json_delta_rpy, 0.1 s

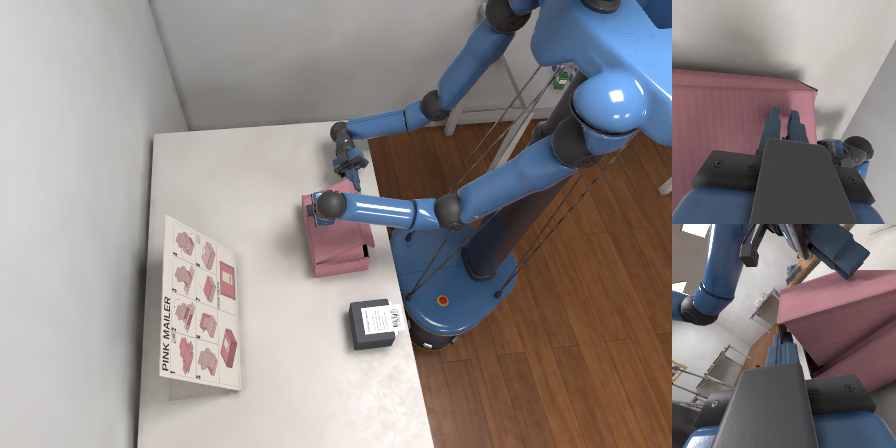R 472 -52 907, 0 100 0, 80 0 -59, 2. L 604 13 904, 7 -46 -88, 0 -89 47, 14. Base. Camera 761 772 2180, -14 -48 -87, -98 19 5

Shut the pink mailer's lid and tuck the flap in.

{"right": {"position": {"x": -2.6, "y": 0.3, "z": 3.2}, "rotation": {"roll": -0.1, "pitch": 5.3, "yaw": -0.2}, "grip": 0.01}}
